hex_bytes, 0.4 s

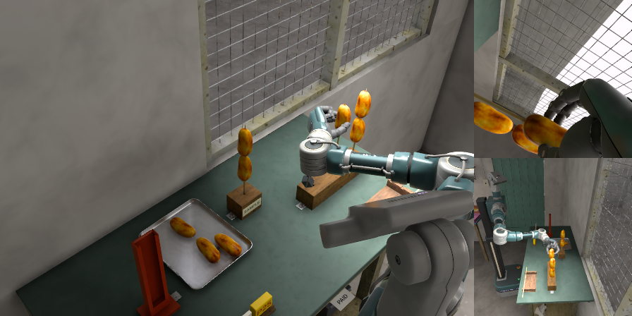R 278 833 1079, 81 16 57, -57 -2 82, 29, tips 13 24 124, 23 68 125, 6 68 125, -10 43 56, -22 42 51. Base. Camera 1930, 0 67 74, 100 0 0

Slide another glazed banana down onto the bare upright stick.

AA080786D800800800DAB800800800800800800800800800800800800800800800800800800
